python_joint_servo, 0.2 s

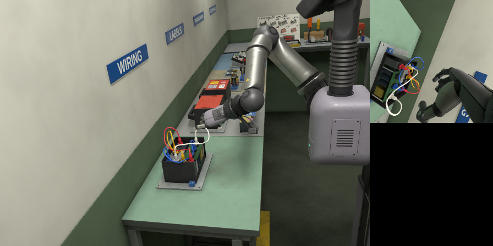R joints 140 17 64 126 -112 -87 55, 448 -20 1077, 43 -69 -58, 85 52 0, 35, tips 13 7 94, 13 72 94, 5 37 62, -8 34 56. Torso joints 745. Base. Camera 236 927 1523, 27 -87 -40, -96 -24 -12
arm.servo_j([2.435, 0.296, 1.118, 2.195, -1.946, -1.512, 0.964])
arm.gripper.move(0.035)
arm.move_thumb(0.013, 0.007, 0.094)
arm.move_index(0.013, 0.072, 0.094)
arm.move_middle(0.005, 0.037, 0.062)
arm.move_ring(-0.008, 0.034, 0.056)
torso.move(0.745)
base.move(0.000, 0.000, 0.000)

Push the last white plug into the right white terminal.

arm.servo_j([2.417, 0.175, 1.189, 2.137, -1.917, -1.526, 0.976])
arm.move_thumb(0.013, 0.008, 0.093)
